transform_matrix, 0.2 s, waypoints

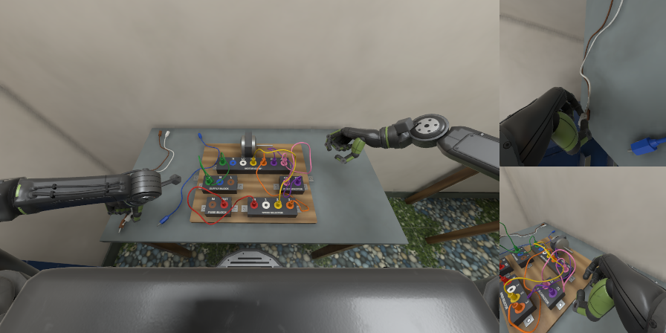R 428 -262 152, -25 54 -80, 91 40 -1, 12, tips 17 28 106, 17 66 108, 6 44 74, -10 41 66, -21 39 60. L 259 389 40, -49 29 -82, -58 -81 6, 1, tips 19 -35 107, 18 -58 107, 6 -43 63, -10 -42 56, -22 -41 51. Base. Head 0 56. Camera 92 0 588, 56 0 -83, 0 -100 0
right matrix: -0.321 0.915 -0.246 0.428 0.736 0.404 0.543 -0.262 0.596 -0.007 -0.803 0.152; gripper: 0.012; thumb: 0.017 0.028 0.106; index: 0.017 0.066 0.108; middle: 0.006 0.044 0.074; ring: -0.010 0.041 0.066; little: -0.021 0.039 0.060
left matrix: 0.648 -0.581 -0.493 0.259 -0.508 -0.812 0.289 0.389 -0.568 0.064 -0.820 0.040; gripper: 0.001; thumb: 0.019 -0.035 0.107; index: 0.018 -0.058 0.107; middle: 0.006 -0.043 0.063; ring: -0.010 -0.042 0.056; little: -0.022 -0.041 0.051
base: 0.000 0.000 0.000
head: 0.002 0.979

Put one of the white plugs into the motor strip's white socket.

right matrix: -0.321 0.915 -0.246 0.429 0.736 0.404 0.544 -0.262 0.597 -0.007 -0.802 0.152; thumb: 0.017 0.028 0.107; little: -0.021 0.039 0.059
left matrix: 0.684 -0.600 -0.416 0.290 -0.547 -0.798 0.253 0.379 -0.483 0.054 -0.874 0.074; gripper: 0.000; thumb: 0.018 -0.045 0.099; index: 0.020 -0.048 0.102; middle: 0.006 -0.045 0.062; ring: -0.010 -0.042 0.054; little: -0.021 -0.042 0.050
head: 0.002 0.976
